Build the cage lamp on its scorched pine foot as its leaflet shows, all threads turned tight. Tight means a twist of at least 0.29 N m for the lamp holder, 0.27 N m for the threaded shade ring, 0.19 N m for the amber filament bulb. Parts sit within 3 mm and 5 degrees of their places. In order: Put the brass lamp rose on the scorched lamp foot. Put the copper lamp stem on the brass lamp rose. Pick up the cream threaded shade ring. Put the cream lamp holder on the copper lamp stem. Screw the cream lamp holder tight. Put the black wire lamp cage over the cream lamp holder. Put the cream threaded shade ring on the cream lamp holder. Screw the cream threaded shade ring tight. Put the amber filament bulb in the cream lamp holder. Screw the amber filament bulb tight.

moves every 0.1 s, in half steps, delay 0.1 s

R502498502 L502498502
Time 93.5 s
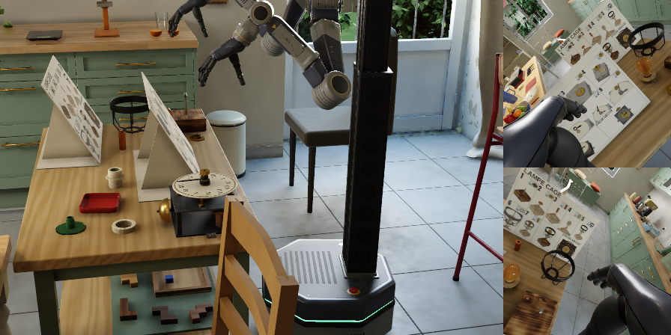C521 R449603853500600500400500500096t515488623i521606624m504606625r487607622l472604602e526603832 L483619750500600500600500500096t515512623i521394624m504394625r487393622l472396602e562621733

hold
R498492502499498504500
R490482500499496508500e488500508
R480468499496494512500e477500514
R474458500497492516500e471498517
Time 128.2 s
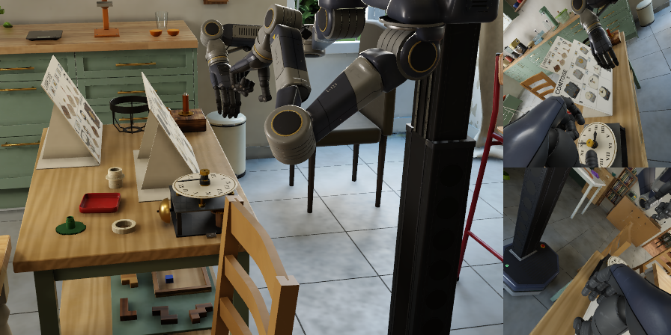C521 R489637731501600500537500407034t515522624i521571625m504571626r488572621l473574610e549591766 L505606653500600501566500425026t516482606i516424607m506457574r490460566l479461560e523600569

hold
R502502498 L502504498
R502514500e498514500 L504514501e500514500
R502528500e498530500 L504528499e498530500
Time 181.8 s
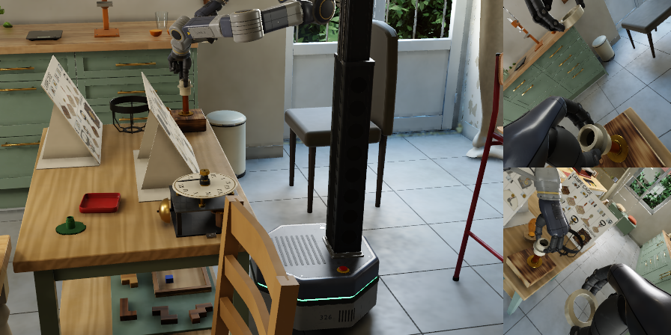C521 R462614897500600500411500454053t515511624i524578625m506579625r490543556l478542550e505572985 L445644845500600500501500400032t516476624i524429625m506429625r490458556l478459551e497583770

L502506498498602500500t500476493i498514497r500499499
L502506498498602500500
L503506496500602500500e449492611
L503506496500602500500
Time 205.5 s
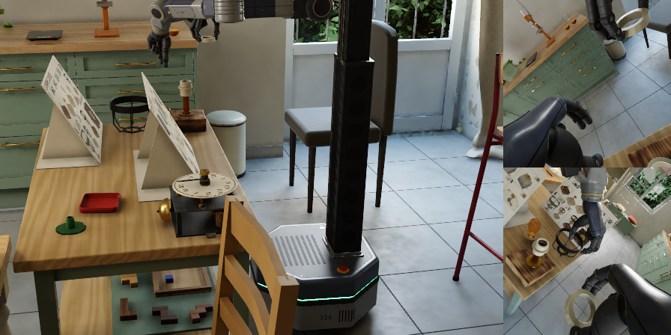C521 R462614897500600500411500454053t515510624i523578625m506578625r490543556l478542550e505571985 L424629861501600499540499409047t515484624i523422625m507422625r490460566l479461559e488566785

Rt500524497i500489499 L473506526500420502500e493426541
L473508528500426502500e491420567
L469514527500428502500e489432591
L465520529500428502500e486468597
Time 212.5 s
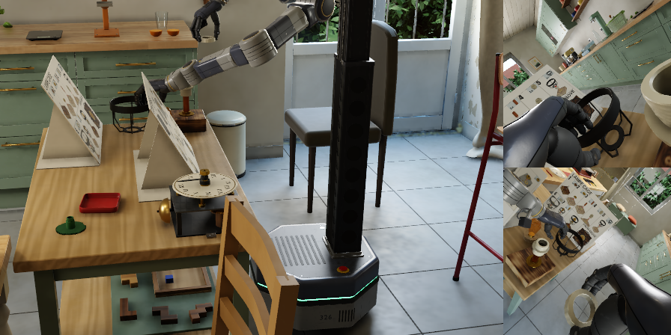C521 R462614897500600500411500454053t515510624i524578625m506578625r490543556l478542550e505571985 L414662828462591516584541464030t515476625i521431625m504430625r488430622l472428609e510598762

Le513530504
Le515530505
Le515532507
Le517534509
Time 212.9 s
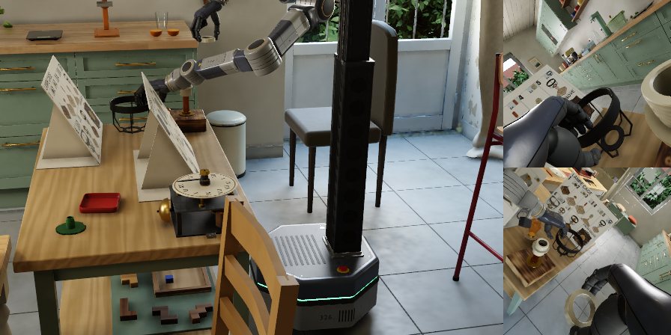C521 R462614897500600500411500454053t515510624i524578625m506578625r490543556l478542550e505571985 L414662828463591516584541464030t515476625i521431625m504430625r488430622l472428609e514605763

Le518538511
Le518540515
Le519542519
Le520546524
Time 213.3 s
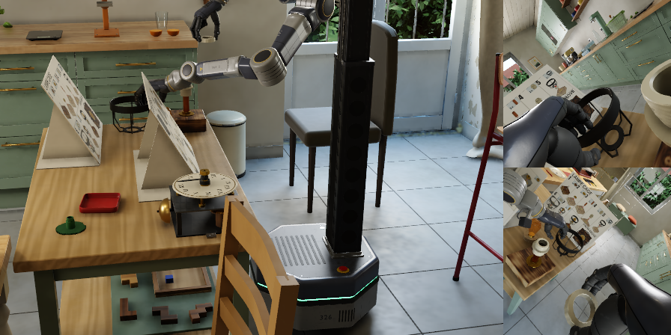C521 R462614897500600500411500454053t515510624i524578625m506578625r490543556l478542550e505571985 L414662828463591516584541464030t515476625i521431625m504430625r488430622l472428609e519614766

Le522548528
Le521548534
Le522548540
Lt500495500i500504500m500504500r500505500l500504500e519544542
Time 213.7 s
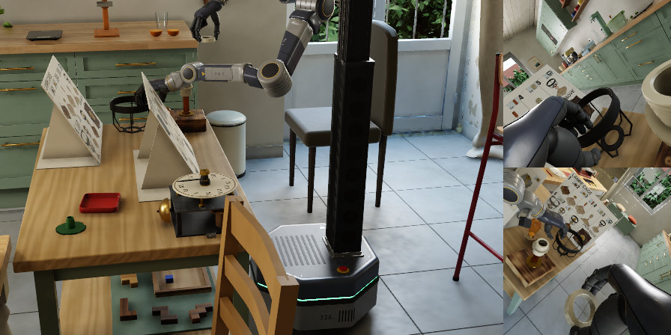C521 R462614897500600500411500454053t515510624i524578625m506578625r490543556l478542550e505571985 L414662828463591516584541464030t515475625i521431625m504431625r488431622l472428609e524625773

L502502498t500494500m500505500l500505500
Lt500494500i500505500m500505500r500506500l500505500
Lt500495500i500505500m500505500r500506500l500505500
L502496498t500495500i500505500m500505500r500501500l500505500
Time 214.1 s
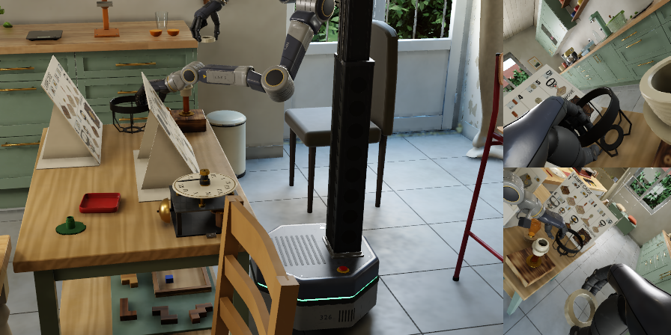C521 R462614897500600500411500454053t515510624i524578625m506578625r490543556l478542550e505571985 L414662828463591516584541464016t515468625i521437625m504437625r488438622l472435609e525627776

Lt500495500i500505500m500505500r500499500l500505500
Lt500495500i500505500m500505500l500505500
Lt500494500i500505500m500505500l500505500
Lt500499499i500505500m500505500l501505500
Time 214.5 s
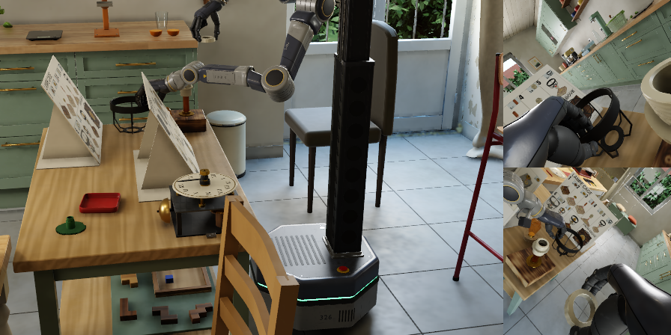C521 R462614897500600500411500454053t515510624i524578625m506578625r490543556l478542550e505571985 L415662828462591516584541464005t515463625i521443626m504444625r488436622l472441609e526627776

Li500505500m500505500l501500500
Li500506500m500503500
Lt500493498i499502499m500500499r500502499l500501500
L502498500t501486496i499503497m500501498l499500500
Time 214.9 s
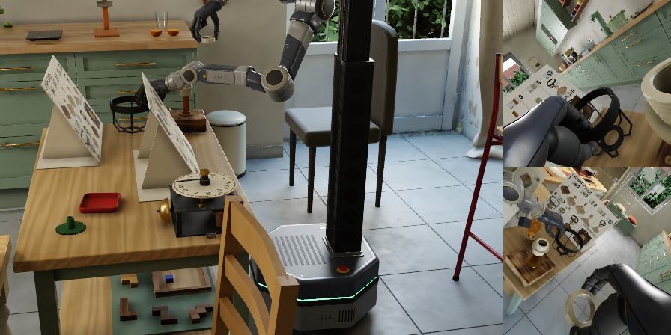C521 R462614897500600500411500454053t515510624i524578625m506578625r490543556l478542550e505571985 L414662828463591516584541464003t515464624i521447626m504446626r488436622l473441609e526627776

Lt502480494i499506497m500503498r500503499l500501500
Lt502485495i500507497r500502499l500501500
Lt501491497
hold
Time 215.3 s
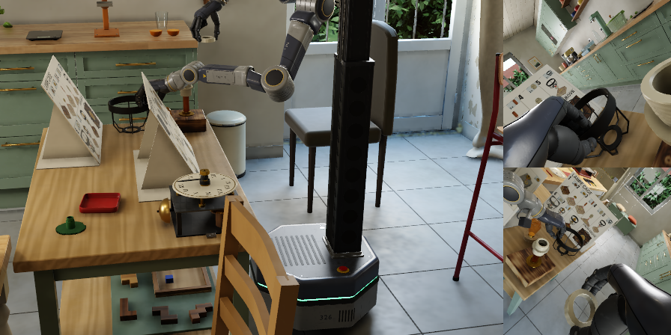C521 R462614897500600500411500454053t515510624i524578625m506578625r490543556l478542550e505571985 L414662828463591516584541464000t516460624i522444626m504445625r487437621l472443609e525627776

Lr500501500
L502494500
L502478500
L504456503
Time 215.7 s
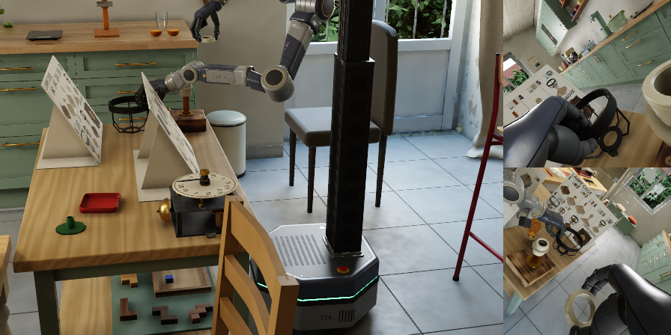C521 R462614897500600500411500454053t515510624i524578625m506578625r490543556l478542550e505571985 L414659828463591516584541464001t515461624i522444626m504445625r487437621l472443609e525627776

L506430511502502500500
L510410524502504500500
L514406539500504500500t501488496i499509496l500501500
L516410547500506502500t501487495i499510496m500505497r500502500
